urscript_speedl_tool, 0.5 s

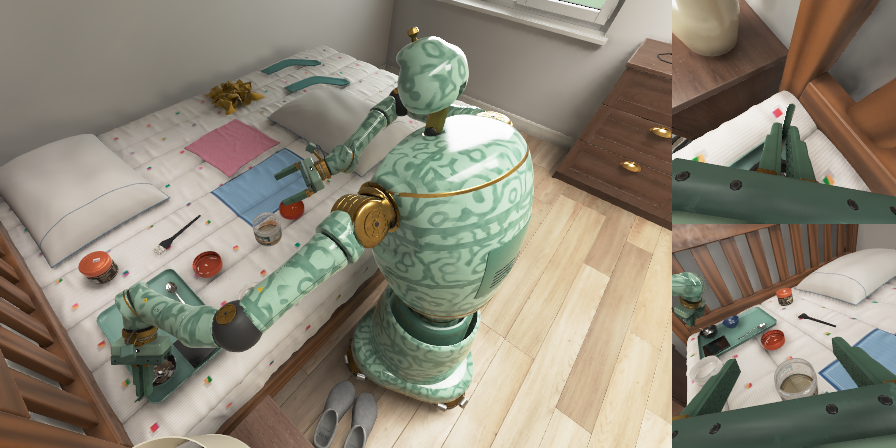R -149 712 744, -90 32 -31, -32 0 95, 110. L -423 834 200, 1 73 -68, -100 0 -2, 7. Base. Camera 923, 2 76 65, 100 -2 0

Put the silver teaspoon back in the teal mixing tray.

speedl(in_tool([0.000, 0.000, 0.000, 0.00, 0.00, 0.00]), a=5) # right
rq_move(0) # right
speedl(in_tool([0.021, 0.026, -0.065, -0.26, 0.55, 0.21]), a=5) # left
rq_move(255) # left
set_base([0.000, 0.000, 0.000])
